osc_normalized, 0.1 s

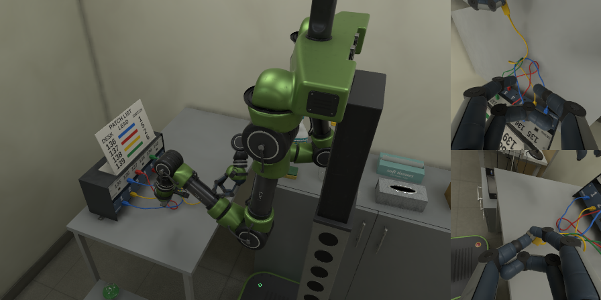R 329 -5 999, 41 62 -67, 90 -15 42, 0, tips 0 1 140, 12 14 146, -12 -21 98. L 467 134 1087, 24 -58 -78, 7 81 -58, 4, tips 0 21 146, 12 -23 146, -12 22 97. Base. Camera -89 918 1998, 31 -74 -60, -92 -39 0

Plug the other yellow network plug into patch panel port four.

[0.093, -0.017, 0.073, 0.077, 0.154, -0.133, 1.00, 0.000, 0.000, 0.000, 0.000, 0.000, 0.000, 0.000, 0.000, 0.000, 0.000, 0.000, 0.000, 0.000, 0.000, 0.000, 0.93, 0.000, 0.000, 0.000, 0.000, 0.000, 0.000, 0.000, 0.000, 0.000, 0.000, 0.000, 0.000]
